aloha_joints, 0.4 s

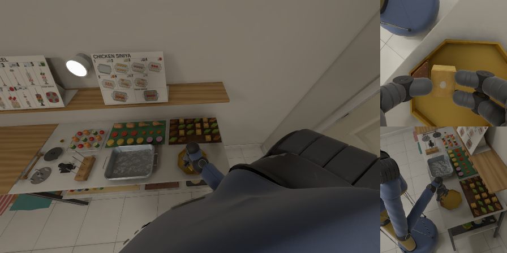R joints -20 11 -13 129 18 -108 -17, 406 -214 69, 0 0 -100, 96 28 0, 27, tips 0 -26 159, 15 23 160, -15 23 160. Torso joints 931. Base. Head -29 52. Camera 117 -41 950, 55 -30 -78, -48 -88 0
[-0.343, 0.194, -0.228, 2.256, 0.306, -1.890, -0.292, 0.18, 0.000, -0.026, 0.159, 0.015, 0.023, 0.160, -0.015, 0.023, 0.160, 0.931, 0.000, 0.000, 0.000, -0.500, 0.900]

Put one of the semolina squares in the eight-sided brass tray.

[-0.345, 0.185, -0.222, 2.256, 0.309, -1.892, -0.306, 0.08, 0.000, -0.022, 0.157, 0.015, 0.019, 0.158, -0.015, 0.020, 0.159, 0.931, 0.000, 0.000, 0.000, -0.498, 0.900]
